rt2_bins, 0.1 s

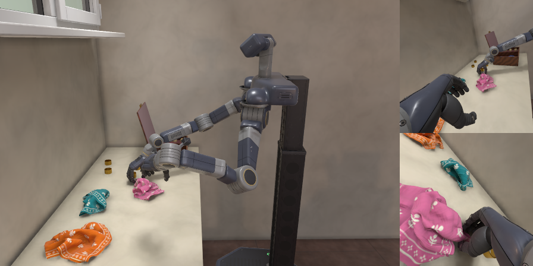R 672 25 816, 2 1 -100, 85 53 2, 26, tips 15 24 125, 21 63 126, 4 66 125, -13 68 121, -28 67 109. L 445 410 1042, -2 -48 -87, -82 51 -26, 50, tips 15 -14 124, 21 -79 125, 4 -79 125, -12 -80 121, -28 -82 109. Base. Camera 164 1476 1542, 11 -95 -29, -99 -12 0

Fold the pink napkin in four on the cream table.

0 128 128 128 128 128 128 216 128 129 128 128 126 128 128 127 128 128 126 128 128 127 128 128 128 128 128 128 128 121 128 128 128 128 128 128 128 128 128 128 128 128 128 128 128 128 128 128
